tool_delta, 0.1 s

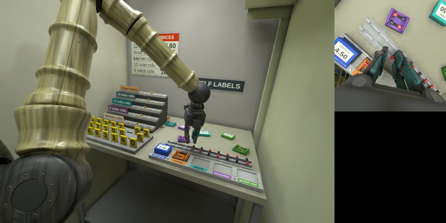R 124 329 650, -2 97 25, 100 0 9, 22. Camera 1249, 1 30 95, 100 -4 0

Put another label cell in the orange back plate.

R506508502495500518500
